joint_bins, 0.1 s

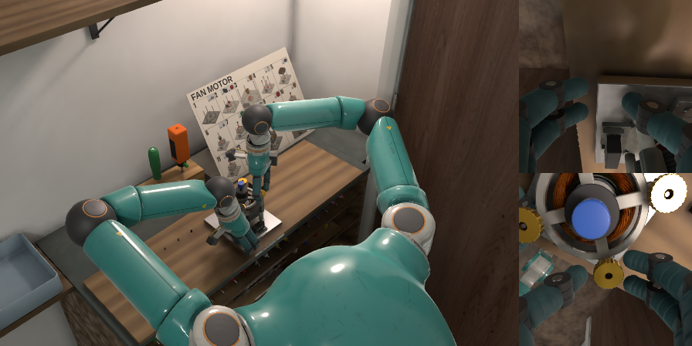R joints 124 62 -72 107 104 -98 117, 478 -123 134, 2 -4 -100, 72 -69 4, 28, tips 0 -23 146, 12 22 147, -12 22 147. L joints 132 50 -94 117 -84 57 105, 424 -30 43, 8 -28 -96, 98 19 3, 26, tips 0 22 145, 12 -21 146, -12 -22 146. Torso joints 364. Base. Camera -371 440 1046, 64 -42 -64, -56 -83 -1

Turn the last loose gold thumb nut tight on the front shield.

125 135 131 131 130 130 122 58 128 128 128 128 128 128 128 128 128 128 128 128 128 128 128 128 59 128 128 128 128 128 128 128 128 128 128 128 128 128
